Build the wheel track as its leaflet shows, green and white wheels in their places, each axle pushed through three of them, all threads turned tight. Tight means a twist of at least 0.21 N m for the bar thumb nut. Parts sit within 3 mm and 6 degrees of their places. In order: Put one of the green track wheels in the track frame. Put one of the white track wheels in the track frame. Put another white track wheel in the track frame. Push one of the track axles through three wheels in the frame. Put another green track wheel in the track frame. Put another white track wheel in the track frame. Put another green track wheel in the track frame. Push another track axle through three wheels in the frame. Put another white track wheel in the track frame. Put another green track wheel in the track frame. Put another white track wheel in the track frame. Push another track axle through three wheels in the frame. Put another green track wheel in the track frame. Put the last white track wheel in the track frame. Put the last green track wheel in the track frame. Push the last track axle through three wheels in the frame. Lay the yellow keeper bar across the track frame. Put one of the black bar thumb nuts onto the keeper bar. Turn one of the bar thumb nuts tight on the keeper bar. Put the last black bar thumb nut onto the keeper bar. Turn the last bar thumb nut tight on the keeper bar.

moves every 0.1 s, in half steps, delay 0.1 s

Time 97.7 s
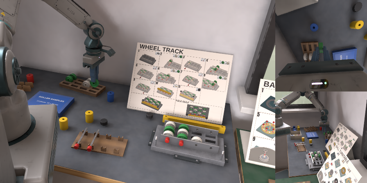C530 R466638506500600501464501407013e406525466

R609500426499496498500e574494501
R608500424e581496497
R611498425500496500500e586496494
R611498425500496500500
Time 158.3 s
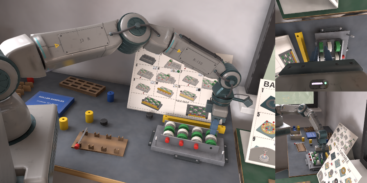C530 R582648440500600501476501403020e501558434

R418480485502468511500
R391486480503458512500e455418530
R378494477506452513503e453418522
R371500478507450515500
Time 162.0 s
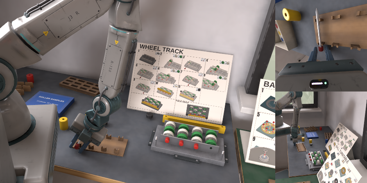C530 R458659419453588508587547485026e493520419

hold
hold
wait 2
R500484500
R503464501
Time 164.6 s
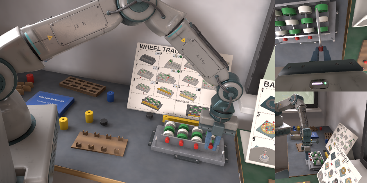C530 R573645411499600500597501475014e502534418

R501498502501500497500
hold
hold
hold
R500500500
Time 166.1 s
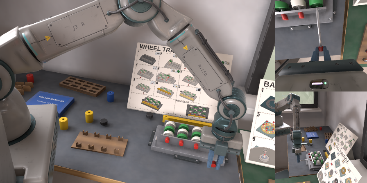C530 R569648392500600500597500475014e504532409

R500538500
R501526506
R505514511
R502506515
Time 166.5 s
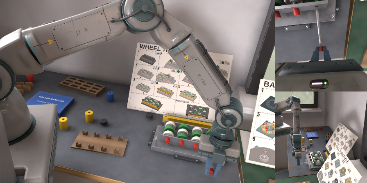C530 R570655393500600500597500475014e506537409

R502502515
R502498511
hold
hold
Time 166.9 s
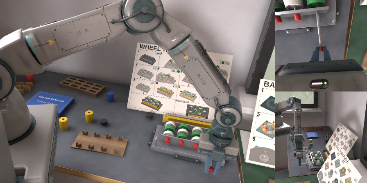C530 R570655395500600500597500475014e506538410

hold
R505500520
R511500540
R514500553
R513500551
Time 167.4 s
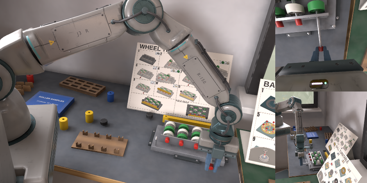C530 R571655399500600500597500475014e506539412

R512500549
R512500549
R512500549
R512500546
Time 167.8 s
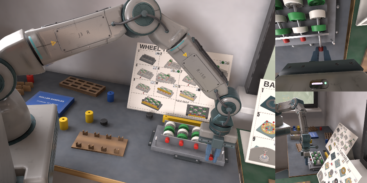C530 R574655410500600500597500475014e505542418

R510500539
R508500528
R504500514
hold
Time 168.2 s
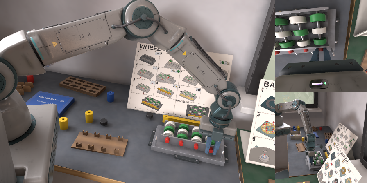C530 R576655418500600500597500475014e504546421

hold
hold
R499500503502500499512
hold
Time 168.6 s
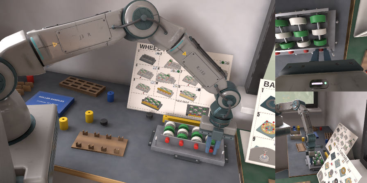C530 R576655418500600500597500475014e505546421

hold
hold
R500496500
R500480500
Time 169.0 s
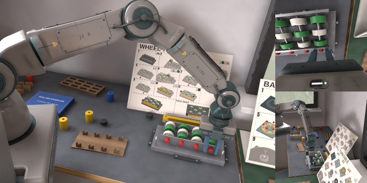C530 R576655419500600500597500475026e504545421

R500460504500496500500e489478509
R501450521500480500500e486474511
R499452540500462500500
R499468559500442500500
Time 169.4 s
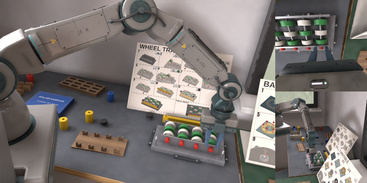C530 R576647421500600500599500484026e503542422

R500490568500430500503
R500502573500426500500
R499500574500426500500
R499498574500424500500
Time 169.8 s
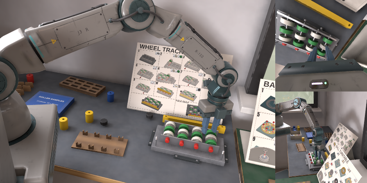C530 R576645436500600500594500534029e501541425

R499500574499424498500
R499502574500426500500
R499500574500426500503
R501500570502428499500
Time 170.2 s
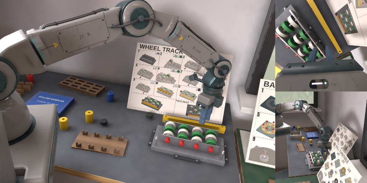C530 R576645452500600500562501579030e501546428

R499504567502434499500
R500516545500454500500
R499524524500474500500
R500518507
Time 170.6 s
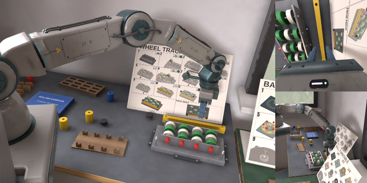C530 R576647463500600500525501597032e502553431

R501506502
hold
R500500500
hold
hold
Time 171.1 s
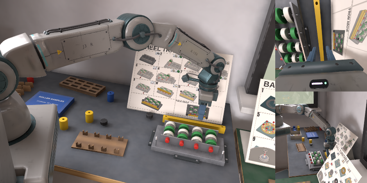C530 R576649464500600500523500597032e502556431

hold
R489514502
R479530504
R473538505e488498519
R477536505e492504517
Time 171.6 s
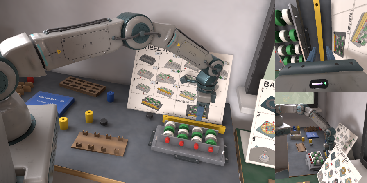C530 R574652464500600500523500597032e501555431

R485536502
R496534498
R501522497
hold
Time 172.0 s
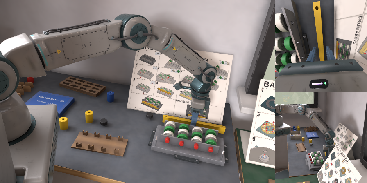C530 R571659465500600500523500597032e501557434

hold
R500500500498500501476
hold
hold
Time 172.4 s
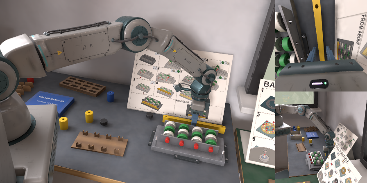C530 R571660465500600500523500597027e501559434

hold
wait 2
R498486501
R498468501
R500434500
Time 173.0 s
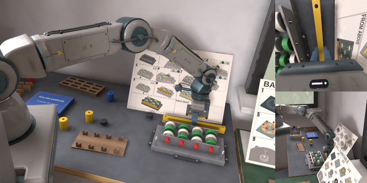C530 R571660465499600499523501597016e501558434

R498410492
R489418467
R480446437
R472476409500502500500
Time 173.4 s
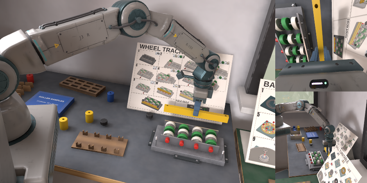C530 R570644462500600499523501597016e498545432

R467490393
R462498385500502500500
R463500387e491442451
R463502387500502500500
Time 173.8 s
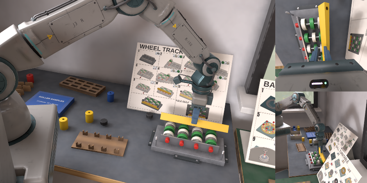C530 R563641441500600500524500597018e496528422

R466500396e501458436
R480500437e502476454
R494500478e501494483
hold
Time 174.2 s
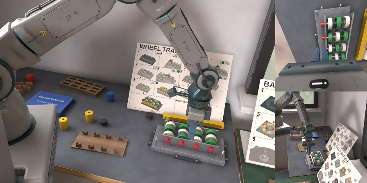C530 R557641420500600500525499597007e496520411

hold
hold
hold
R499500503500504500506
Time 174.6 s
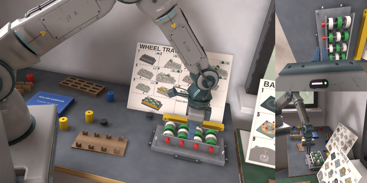C530 R557641421500600500525500597007e496520411

R501500516500530500500
R502502534500556500500
R502504546500570500500
R501504544500572500500
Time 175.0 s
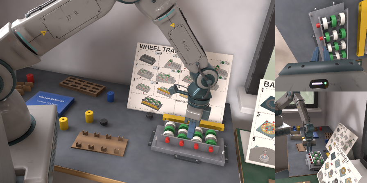C530 R557642424500600500544500590013e495521415

R502502541500572500500
R503502543500572500504
R501502544500572500500
R500504542500572500504e484522550
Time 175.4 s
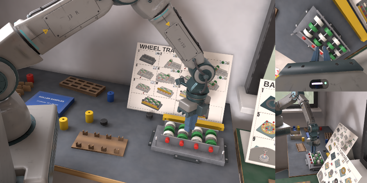C530 R557642433500600500584500555014e493524425

R502502541500572500500e483524548
R503504543500572500503e485526544
R503502543500572500500e485524540
R502502541500572500500e485524537
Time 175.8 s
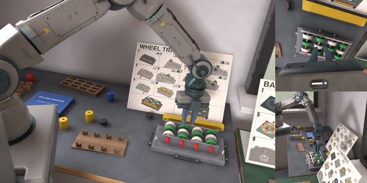C530 R558643442500600500600500505021e489529434

R500504542500572500500e485526537
R502504541502570499505e485528537
R503502543502570499500e485526533
R502502541500572500503
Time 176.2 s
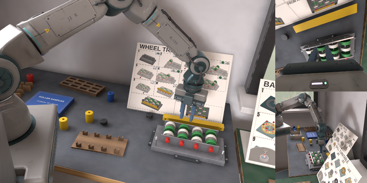C530 R558644451500600500589500454026e486535443

R503502543500572500500
R500504542500572500500
R500504542500572500500
R502504541500572500505
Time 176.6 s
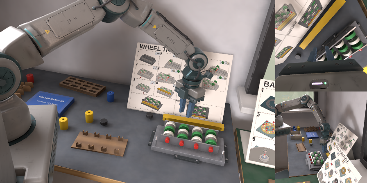C530 R559644460500600500553500415029e483541449

R502504541500572500500
R502504541502570499500
R501508537502560499500
R501514528500548500500
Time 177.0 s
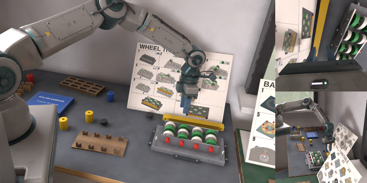C530 R559645469500600499503499400034e482547453

R502524515500530500500e501532509
R501530506500514500500e500526504
R499520503e501514502
Re501506502
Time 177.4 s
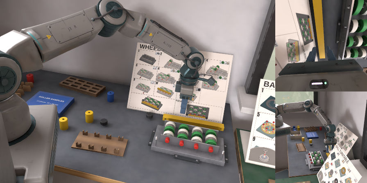C530 R559649473500600499479499402034e482554455

R500500500
hold
hold
hold
hold
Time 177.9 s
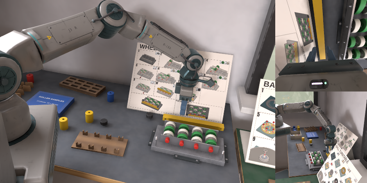C530 R559650473500600499479499402034e482555455

R502514499
R503530498
R505540497
R505538497503500501500
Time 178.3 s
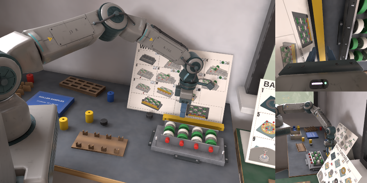C530 R560655473500600499479499402034e482557455

R502530496
R501520497
R501514497
R500514496
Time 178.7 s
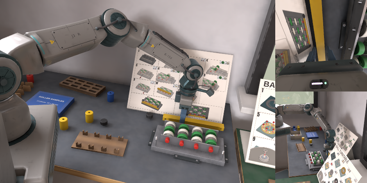C530 R560660472500600500479500402034e485561454

hold
hold
R500500500
R500500500500500500483
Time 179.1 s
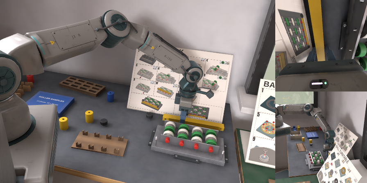C530 R560662472500600500479500402034e485562453

hold
hold
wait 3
R500484500
R500464500
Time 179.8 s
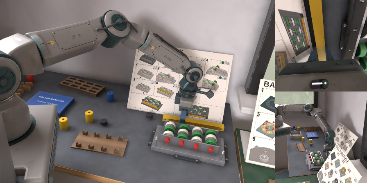C530 R560662472500600500479500402027e485562453

R498422501499498498500
R491392501498496497500
R461406498494488490500e438414529
R427444496489480483500e402418547
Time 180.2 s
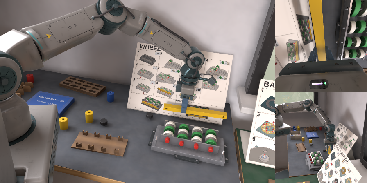C530 R559645472502600500481500402027e482551454

R395476497485470476500e373420553
R379488495481466474500e359432549
R373496492478464471500
R371498493476464473500
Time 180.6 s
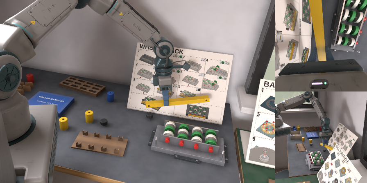C530 R537640471519598492502491400027e457534464

R371498493473464475500
R371496493471464476500
R371496493471466476500
R371496493468468475500
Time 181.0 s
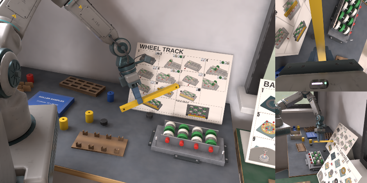C530 R510639469540590482524471408027e425529469

R372496494466468476500e293572489
R374496498465470477500
R383496509463472478500
R394494523461474479500
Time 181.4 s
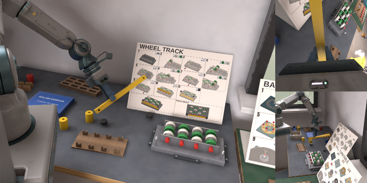C530 R483638468560576473536445425027e383541466

R412494547461474479500
R427494568460476480500
R445496590459478483500
R458494608459480483500
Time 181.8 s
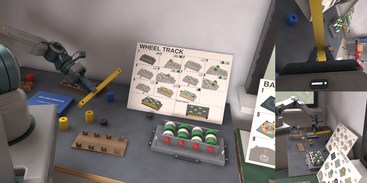C530 R465637479575557466538421452027e358561455

R469494620456482482500e525580522
R474496617459484483500e544578534
R483510583472490489500e540560527
R493526542485496495500
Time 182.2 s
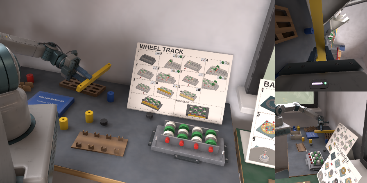C530 R458636504585536462532407482027e361578459

R499534514494498499500
R500536504
R502540499
R502540499
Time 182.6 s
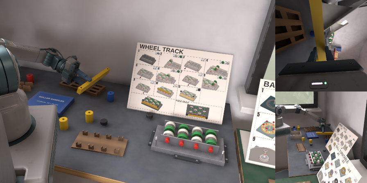C530 R457643507586534461531406487027e366585461

R502538499
R500536500
R500522500
R500508500
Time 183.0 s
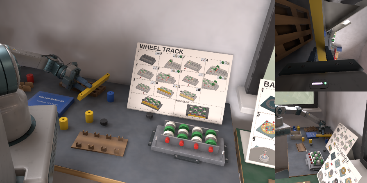C530 R458651507586534461531406487027e368590462

hold
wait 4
R500504500
R500510500
R502514499
